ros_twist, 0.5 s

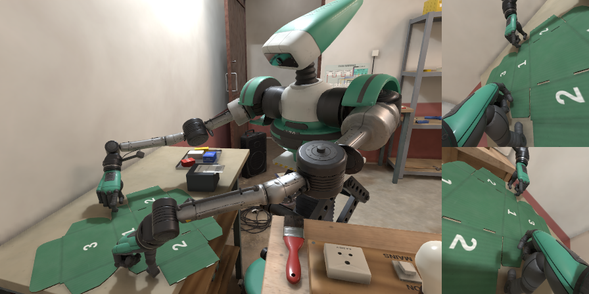R 643 -355 3, 3 6 -100, 47 88 7, 29, tips 16 16 107, 16 77 108, 6 43 75, -10 40 66, -21 39 60. L 678 -28 4, 9 -7 -99, -34 94 -10, 29, tips 16 -16 107, 16 -77 107, 6 -44 74, -10 -41 66, -21 -39 60. Base. Camera 781 479 456, -56 -77 -31, -80 60 -6

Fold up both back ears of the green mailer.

right_twist: {linear: {x: -0.001, y: 0.002, z: -0.017}, angular: {x: 0.00, y: 0.00, z: 0.00}}
right_gripper: {position: 0.030}
right_thumb: {thumb_x: 0.000, thumb_y: 0.000, thumb_z: 0.000}
right_index: {index_x: 0.000, index_y: 0.000, index_z: 0.000}
right_middle: {middle_x: 0.000, middle_y: 0.000, middle_z: 0.000}
right_ring: {ring_x: 0.000, ring_y: 0.000, ring_z: 0.000}
right_little: {little_x: 0.000, little_y: 0.000, little_z: 0.000}
left_twist: {linear: {x: 0.000, y: -0.001, z: -0.016}, angular: {x: 0.00, y: 0.00, z: 0.00}}
left_gripper: {position: 0.030}
left_thumb: {thumb_x: 0.000, thumb_y: 0.000, thumb_z: 0.000}
left_index: {index_x: 0.000, index_y: 0.000, index_z: 0.000}
left_middle: {middle_x: 0.000, middle_y: 0.000, middle_z: 0.000}
left_ring: {ring_x: 0.000, ring_y: 0.000, ring_z: 0.000}
left_little: {little_x: 0.000, little_y: 0.000, little_z: 0.000}
cmd_vel: {linear: {x: 0.000, y: 0.000}, angular: {z: 0.000}}
